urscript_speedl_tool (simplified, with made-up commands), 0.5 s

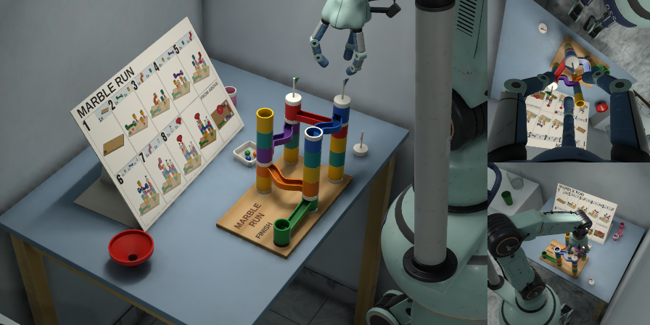R 188 884 1354, -4 100 -5, -51 -6 -86, 48, tips 0 -32 147, 28 16 146, -28 16 146. Base. Camera 1202, -1 65 76, 100 1 0

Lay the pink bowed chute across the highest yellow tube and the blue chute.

speedl(in_tool([-0.183, -0.091, -0.046, 0.01, -0.01, -0.02]), a=5)
rq_move(168)
set_thumb([0.000, 0.000, 0.000])
set_index([0.000, 0.000, 0.000])
set_middle([0.000, 0.000, 0.000])
set_base([0.000, 0.000, 0.000])
